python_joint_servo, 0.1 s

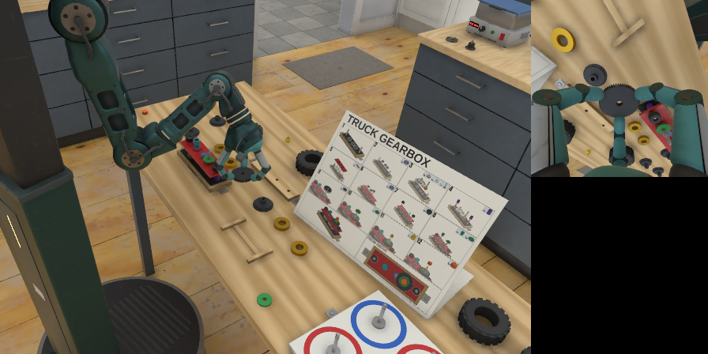R joints 35 4 129 -29 -101 -147, 314 -228 94, 0 -1 -100, -15 99 -1, 50, tips 0 -34 141, 29 17 142, -29 17 142. Torso joints 677. Base. Camera -377 -851 836, 61 48 -63, 65 -76 5
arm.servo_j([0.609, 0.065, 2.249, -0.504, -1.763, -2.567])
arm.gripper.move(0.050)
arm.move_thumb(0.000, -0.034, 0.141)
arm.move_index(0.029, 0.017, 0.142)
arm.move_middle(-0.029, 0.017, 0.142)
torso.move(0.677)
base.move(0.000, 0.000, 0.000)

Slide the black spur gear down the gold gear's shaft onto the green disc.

arm.servo_j([0.470, 0.021, 2.310, -0.522, -1.797, -2.543])
arm.gripper.move(0.035)
arm.move_thumb(0.000, -0.030, 0.140)
arm.move_index(0.023, 0.014, 0.140)
arm.move_middle(-0.024, 0.014, 0.140)
